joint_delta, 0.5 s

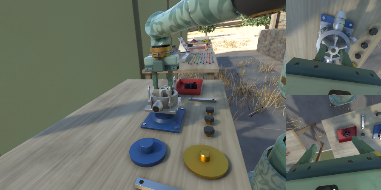R joints 134 53 -97 112 -107 128 -165, 398 -244 369, 0 0 -100, 0 100 0, 110. L joints 95 35 -95 80 -122 100 -73, 563 213 123, 1 0 -100, -100 -4 -1, 40. Torso joints 321. Base. Camera 401 707 309, 42 -83 -36, -91 -41 -11

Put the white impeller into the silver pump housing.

R500497499496500501498500 L478495497489497481503461 B500500500
